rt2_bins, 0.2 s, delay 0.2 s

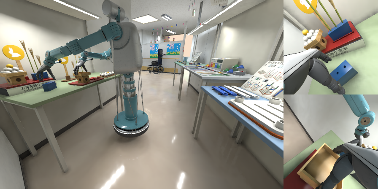R 504 35 851, -1 2 -100, 33 94 2, 96, tips 16 -20 119, 21 113 120, 4 111 123. L 702 243 839, 0 -1 -100, -99 -15 0, 95, tips 15 9 124, 21 -99 126, 4 -103 126. Base. Camera -155 1148 1036, 1 -93 -37, -100 -1 -1

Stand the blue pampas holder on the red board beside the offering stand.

0 128 128 127 128 128 128 0 128 128 128 128 128 128 128 128 128 128 128 128 128 128 128 1 128 128 128 128 128 128 128 128 128 128 128 128
